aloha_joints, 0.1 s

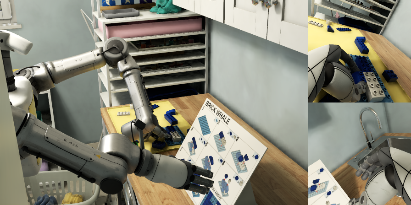R joints 23 133 -55 119 -41 -10 -129, 535 -515 244, 67 47 -57, 57 -82 0, 49, tips 13 18 134, 25 83 135, 7 84 136, -11 84 131. L joints 105 27 -119 100 -122 93 32, 651 144 27, 82 2 -58, 2 -100 -1, 5, tips 18 -46 129, 16 -86 133, 7 -48 68, -11 -45 61. Torso joints 698. Base. Camera 221 -1362 796, 22 90 -36, 97 -25 -4
[1.830, 0.464, -2.078, 1.748, -2.130, 1.620, 0.560, 0.05, 0.018, -0.046, 0.129, 0.016, -0.086, 0.133, 0.007, -0.048, 0.068, -0.011, -0.045, 0.061, 0.406, 2.322, -0.957, 2.071, -0.724, -0.175, -2.247, 0.48, 0.013, 0.018, 0.134, 0.025, 0.083, 0.135, 0.007, 0.084, 0.136, -0.011, 0.084, 0.131, 0.698, 0.000, 0.000, 0.000]

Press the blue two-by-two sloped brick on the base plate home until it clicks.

[1.829, 0.477, -2.076, 1.755, -2.127, 1.606, 0.559, 0.00, 0.024, -0.085, 0.101, 0.029, -0.017, 0.096, 0.007, -0.048, 0.068, -0.011, -0.047, 0.060, 0.402, 2.326, -0.951, 2.072, -0.720, -0.174, -2.247, 0.47, 0.013, 0.018, 0.134, 0.025, 0.083, 0.135, 0.007, 0.084, 0.135, -0.011, 0.085, 0.131, 0.697, 0.000, 0.000, 0.000]
